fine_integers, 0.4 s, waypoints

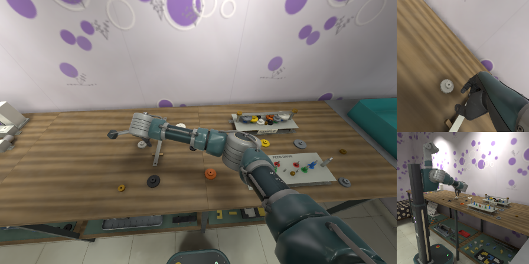R 578 191 52, -1 0 -100, 97 25 -1, 17, tips 15 24 125, 15 69 125, 7 44 74, -10 40 66, -22 39 60. Base. Camera 133 -7 593, 67 -5 -74, -7 -100 0
57762,19133,5156,-19245,-24791,96,1716,1456,2436,12473,1506,6916,12528,652,4389,7406,-1003,4009,6624,-2168,3868,5986,0,0,0

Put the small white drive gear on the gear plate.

59487,23876,4303,-19200,-24738,-18,1719,1471,2428,12472,1494,6933,12526,646,4383,7408,-1011,4028,6594,-2146,3865,5996,-4,-20,2
